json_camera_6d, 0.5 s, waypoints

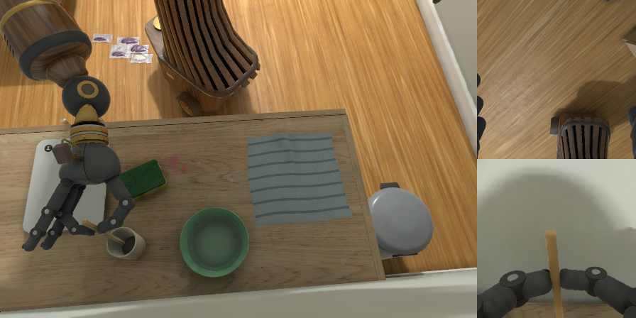R -226 120 507, 16 97 -20, -99 15 -8, 3, tips 0 -12 129, 23 89 140, 0 9 130, -23 87 141. L 569 -474 851, -2 37 93, -65 70 -30, 126, tips 0 76 145, 23 -74 147, 0 -74 147, -23 -74 147. Camera 713, 2 -38 -93
{"right": {"position": [-0.226, 0.120, 0.507], "rotation": [0.048, -0.210, -0.977, -0.986, 0.146, -0.079], "gripper": 0.003, "thumb": [0.000, -0.012, 0.129], "index": [0.023, 0.089, 0.140], "middle": [0.000, 0.009, 0.130], "ring": [-0.023, 0.087, 0.141]}, "left": {"position": [0.569, -0.474, 0.851], "rotation": [0.758, 0.610, -0.232, -0.652, 0.698, -0.295], "gripper": 0.126, "thumb": [0.000, 0.076, 0.145], "index": [0.023, -0.074, 0.147], "middle": [0.000, -0.074, 0.147], "ring": [-0.023, -0.074, 0.147]}}

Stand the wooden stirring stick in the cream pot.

{"right": {"position": [-0.226, 0.140, 0.559], "rotation": [0.048, -0.211, -0.976, -0.986, 0.147, -0.080], "gripper": 0.000, "thumb": [0.000, -0.009, 0.127], "index": [0.023, 0.091, 0.139], "middle": [0.000, 0.004, 0.128], "ring": [-0.023, 0.091, 0.138]}, "left": {"position": [0.570, -0.473, 0.851], "rotation": [0.758, 0.610, -0.231, -0.652, 0.698, -0.296], "gripper": 0.126, "thumb": [0.000, 0.076, 0.145], "index": [0.023, -0.074, 0.147], "middle": [0.000, -0.074, 0.147], "ring": [-0.023, -0.074, 0.147]}}
